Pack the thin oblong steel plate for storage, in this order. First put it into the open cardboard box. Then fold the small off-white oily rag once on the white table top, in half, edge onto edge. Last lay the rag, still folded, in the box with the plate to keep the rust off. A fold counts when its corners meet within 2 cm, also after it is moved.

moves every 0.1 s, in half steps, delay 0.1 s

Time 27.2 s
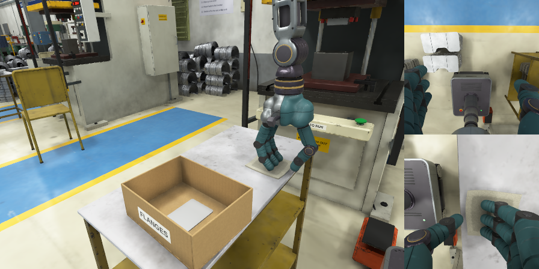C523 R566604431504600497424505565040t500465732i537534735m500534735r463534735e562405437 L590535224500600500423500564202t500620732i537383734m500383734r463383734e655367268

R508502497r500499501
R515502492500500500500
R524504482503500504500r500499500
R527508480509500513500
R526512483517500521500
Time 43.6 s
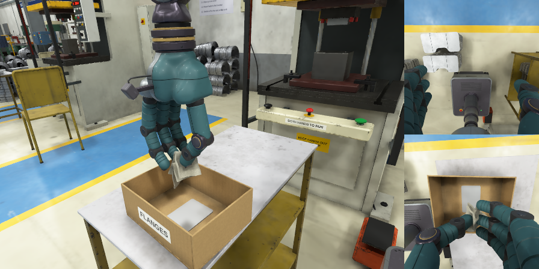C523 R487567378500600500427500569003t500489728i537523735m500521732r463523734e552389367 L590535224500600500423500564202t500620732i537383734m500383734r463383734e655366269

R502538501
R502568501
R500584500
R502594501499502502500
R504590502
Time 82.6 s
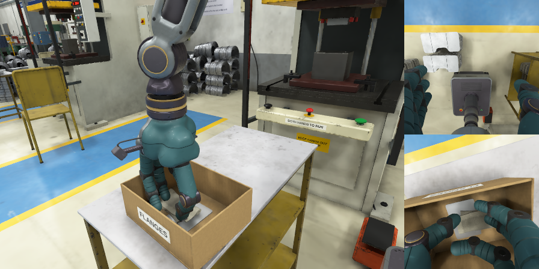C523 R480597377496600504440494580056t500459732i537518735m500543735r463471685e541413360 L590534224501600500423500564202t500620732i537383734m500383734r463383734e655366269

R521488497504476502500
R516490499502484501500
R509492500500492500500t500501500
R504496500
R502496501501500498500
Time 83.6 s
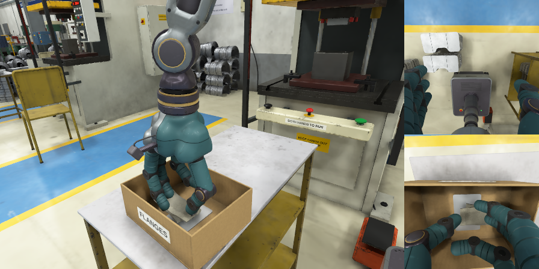C523 R483595376494600506428492569055t500459732i537519735m500543735r463471685e542410360 L590535224500600500423500564202t500620732i537383734m500383734r463383734e655366269

Ri500510501m500493502
Ri500509501m500492501
Rm500491500
Rm500489499
Rm500489499
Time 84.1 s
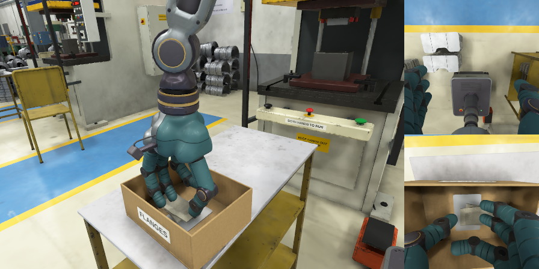C523 R483595376494600506428492569051t500451732i537532735m500530737r463471685e542410360 L590535224500600500423500564202t500620732i537383734m500383734r463383734e655366269

Rm500489498
Rm500489498
hold
hold
R502512501
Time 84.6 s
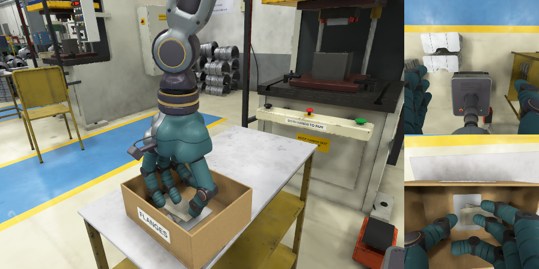C523 R483595376494600506428492569035t500451732i537533735m500514735r463471685e542410360 L590535224500600500423500564202t500620732i537383734m500383734r463383734e655366269

R502528501
R504534500
R503526499
R503512499
hold
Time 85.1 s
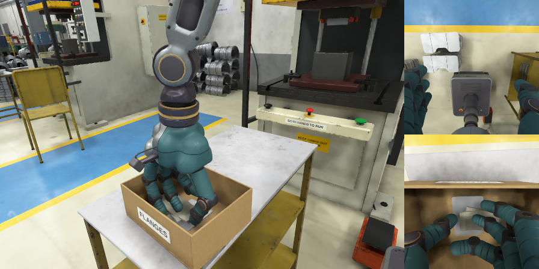C523 R484602376495600506428492569033t500451732i537533735m500513735r463471685e540416360 L590535224500600500423500564202t500620732i537383734m500383734r463383734e655366269

hold
R502498501
Rt500515500
Rt500517500
Rt500517500
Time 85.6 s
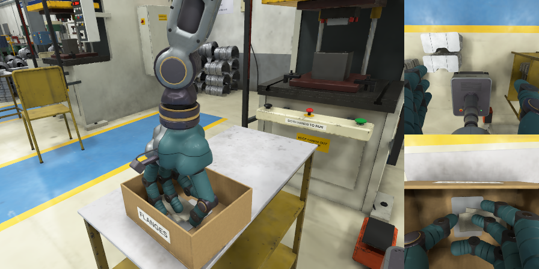C523 R483602376494600506428491569030t500453732i537533735m500512734r463471685e540416360 L590535224500600500423500564202t500620732i537383734m500383734r463383734e655366269

Rt500518498
Rt500519498
Rt500519497
Rt500519497
Rt500520495
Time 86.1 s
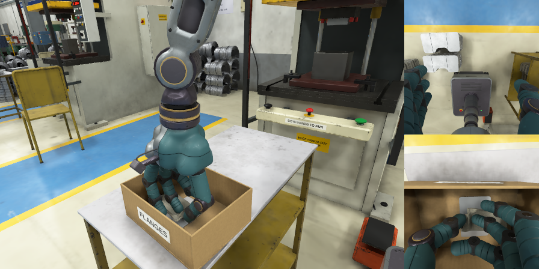C523 R483602376494600506428492569005t500478731i537533735m500512734r463471685e540416360 L590535224500600500423500564202t500620732i537383734m500383734r463383734e655366269

Rt500520494
Rt500515495
Rt500511495
Rt500508496
hold
R502496501
R502480501
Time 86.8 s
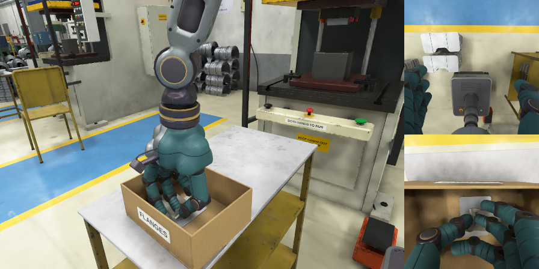C523 R483602376494600506428491569001t500488730i537533735m500518736r463471685e540416360 L590535224500600500423500564202t500620732i537383734m500383734r463383734e655366269

R502462501
R502446501
R505438503
R504426506
R505414509
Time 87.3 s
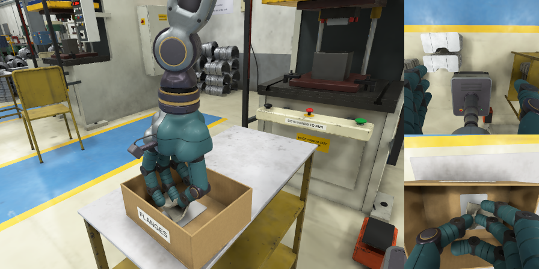C523 R483592376493600506428491569001t500489730i537533735m500519737r463471685e543408360 L590535224501600500423501564202t500620732i537383734m500383734r463383734e655366269

R507398510
R508388515
R508382515
R508382517
R508386515
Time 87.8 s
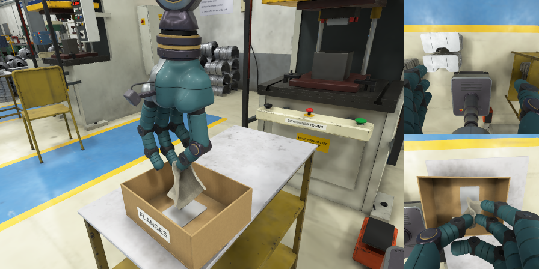C523 R485566379493600506428491569001t500489729i537533735m500519737r463471685e553387363 L590535224501600500423501564202t500620732i537383734m500383734r463383734e655367269

R507394512
R506416511
R503442508
R503470504
hold
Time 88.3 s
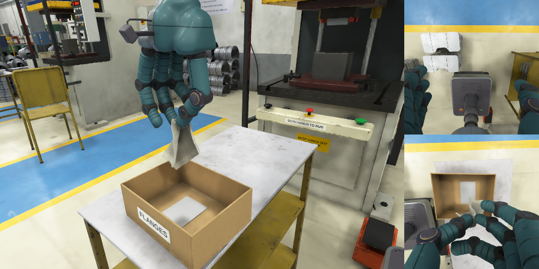C523 R486543382493600505428491569001t500489729i537533735m500519737r463471685e565371366 L590535224501600500423500564202t500620732i537383734m500383734r463383734e655367269

hold
hold
hold
hold
hold
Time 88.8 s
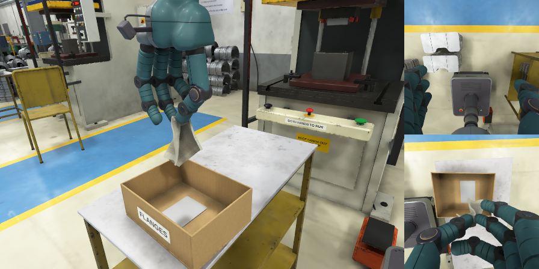C523 R486542382494600506428492569001t500489729i537533735m500519737r463471685e565371365 L590535224500600500424500564202t500620732i537383734m500383734r463383734e655366269

hold
hold
hold
hold
hold
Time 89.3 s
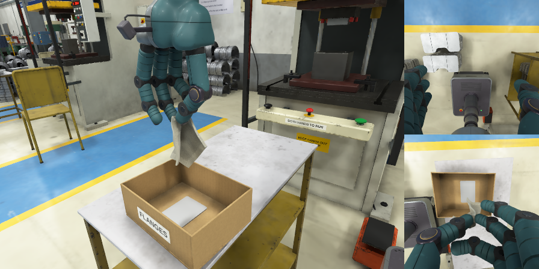C523 R486542382494600506428492569001t500489729i537533735m500519737r463471685e565371365 L590535224500600500423500564202t500620732i537383734m500383734r463383734e655366269

hold
hold
hold
hold
hold
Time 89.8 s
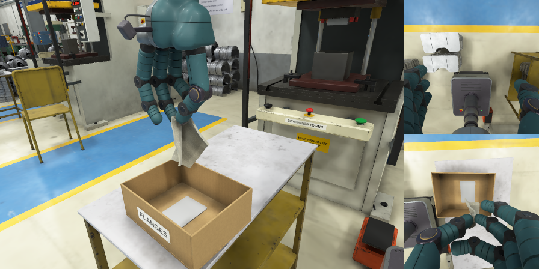C523 R486542382494600506428492569001t500489729i537533735m500519737r463471685e565371365 L590535224500600500423500564202t500620732i537383734m500383734r463383734e655366269

hold
hold
hold
hold
hold
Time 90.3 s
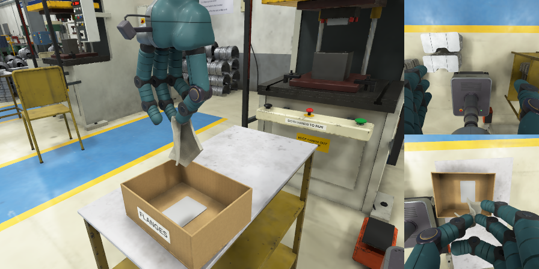C523 R486542382494600506428492569001t500489729i537533735m500519737r463471685e565371365 L590535224500600500423500564202t500620732i537383734m500383734r463383734e655366269

hold
hold
hold
hold
hold
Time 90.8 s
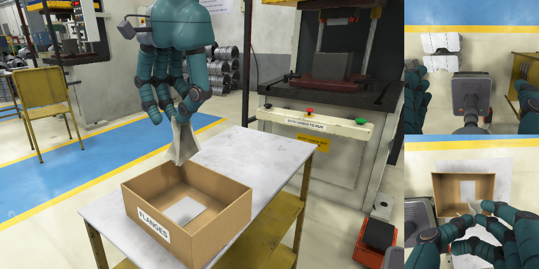C523 R486542382494600506428492569001t500489729i537533735m500519737r463471685e565371365 L590535224500600500423500564202t500620732i537383734m500383734r463383734e655366269

hold
hold
hold
hold
hold
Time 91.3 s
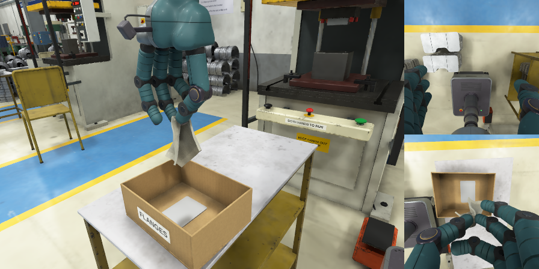C523 R486542382494600506428492569001t500489729i537533735m500519737r463471685e565371365 L590535224500600500423500564202t500620732i537383734m500383734r463383734e655366269

hold
hold
hold
hold
hold
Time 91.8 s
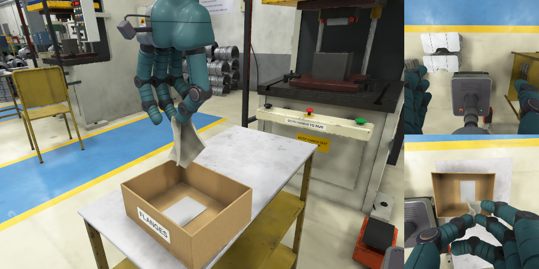C523 R486542382494600506428492569001t500489729i537533735m500519737r463471685e565371365 L590535224500600500423500564202t500620732i537383734m500383734r463383734e655366269

hold
hold
hold
hold
hold
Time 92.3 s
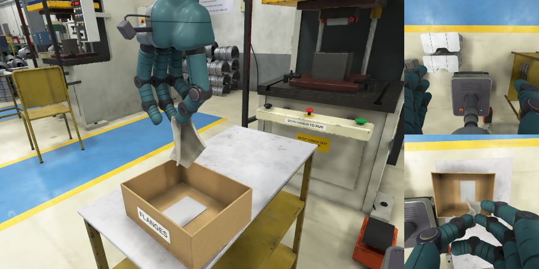C523 R486542382494600506428492569001t500489729i537533735m500519737r463471685e565371365 L590535224500600500423500564202t500620732i537383734m500383734r463383734e655366269

hold
hold
hold
hold
hold
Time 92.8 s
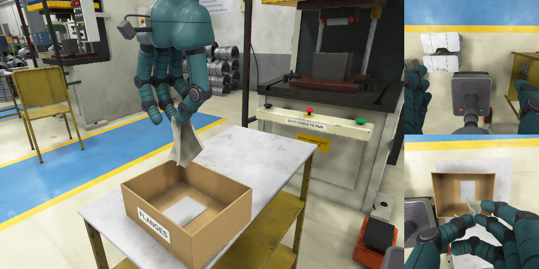C523 R486542382494600506428492569001t500489729i537533735m500519737r463471685e565371365 L590535224500600500423500564202t500620732i537383734m500383734r463383734e655366269

hold
hold
hold
hold
hold
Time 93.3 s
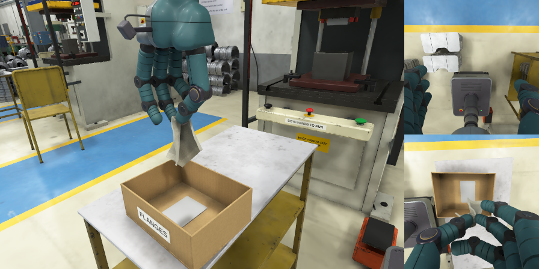C523 R486542382494600506428492569001t500489729i537533735m500519737r463471685e565371365 L590535224500600500423500564202t500620732i537383734m500383734r463383734e655366269

hold
hold
hold
hold
hold
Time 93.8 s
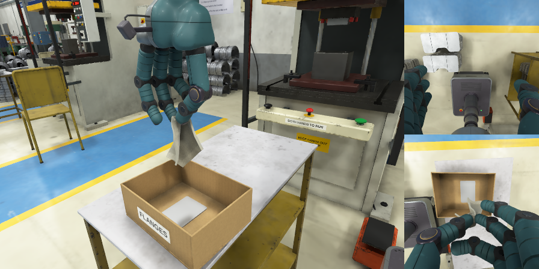C523 R486542382494600506428492569001t500489729i537533735m500519737r463471685e565371365 L590535224500600500423500564202t500620732i537383734m500383734r463383734e655366269

hold
hold
hold
hold
hold
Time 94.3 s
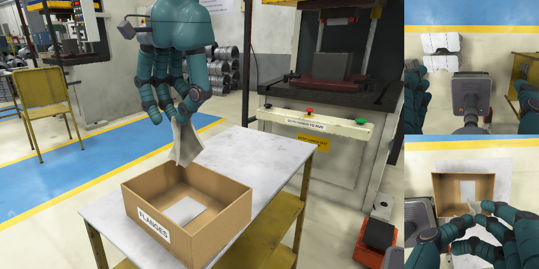C523 R486542382494600506428492569001t500489729i537533735m500519737r463471685e565371365 L590535224500600500423500564202t500620732i537383734m500383734r463383734e655366269

hold
hold
hold
hold
hold
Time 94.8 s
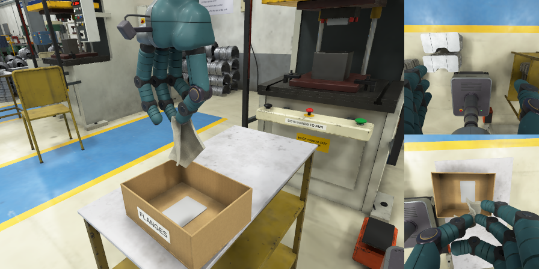C523 R486542382494600506428492569001t500489729i537533735m500519737r463471685e565371365 L590535224500600500423500564202t500620732i537383734m500383734r463383734e655366269

hold
hold
hold
hold
hold
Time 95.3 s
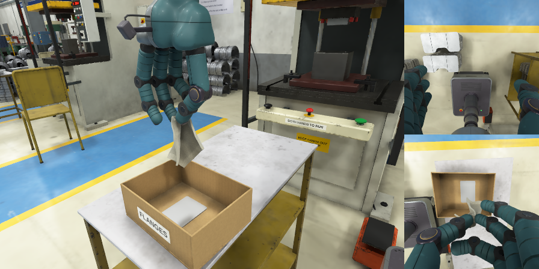C523 R486542382494600506428492569001t500489729i537533735m500519737r463471685e565371365 L590535224500600500423500564202t500620732i537383734m500383734r463383734e655366269

hold
hold
hold
hold
hold
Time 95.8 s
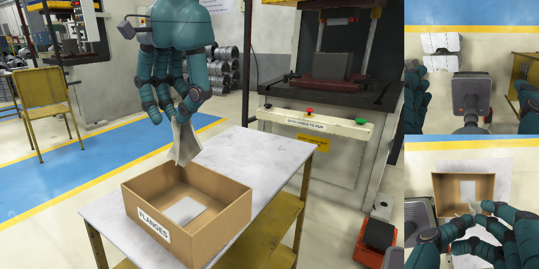C523 R486542382494600506428492569001t500489729i537533735m500519737r463471685e565371365 L590535224500600500423500564202t500620732i537383734m500383734r463383734e655366269

hold
hold
hold
hold
hold
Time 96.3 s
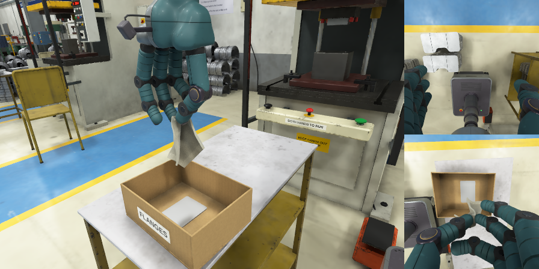C523 R486542382494600506428492569001t500489729i537533735m500519737r463471685e565371365 L590535224500600500423500564202t500620732i537383734m500383734r463383734e655366269

hold
R522496506496504498500
R545500512494508495500
R573502523488514492500
R595504529485520489500
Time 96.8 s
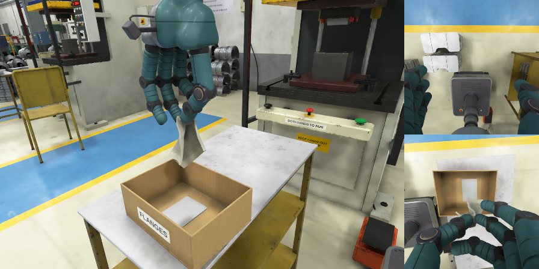C523 R492543384497600503431495572001t500489729i537533735m500519737r463471685e567369370 L590535224501600500424500564202t500620732i537383734m500383734r463383734e655366269

R606506532484522488500
R609510531483522485500
R605522536481524484500t500506497
R598536537479526484500
R589556542475526484500e466544559
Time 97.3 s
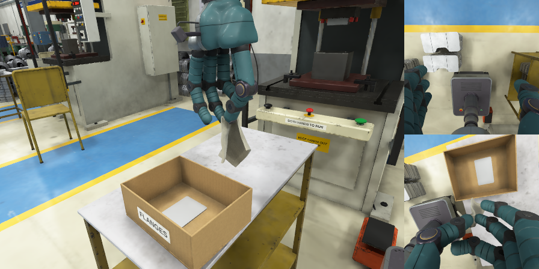C523 R516546390505599490445511583001t500490729i537533735m500519737r463471685e570365382 L590535224500600500423500564202t500620732i537383734m500383734r463383734e655367269

R579566544474526485500e449564547
R566574548476524486500e442578552
R551572555478520490500
R531564565484512492500
R514554573488504497500
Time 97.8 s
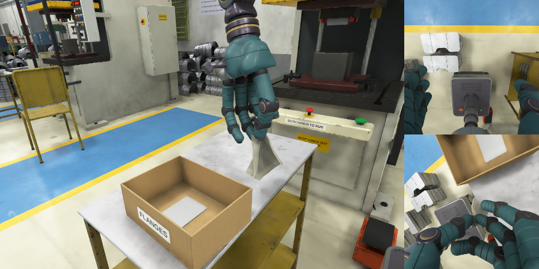C523 R535564401513594467467535588001t500490729i537533735m500519737r463471685e560381398 L590535224500600500424500564202t500620732i537383734m500383734r463383734e655367269

R506542571494502499500e477564558
R504534571e486550549
R505528569e489542537
R504526566502500501500e489542532
R505528564
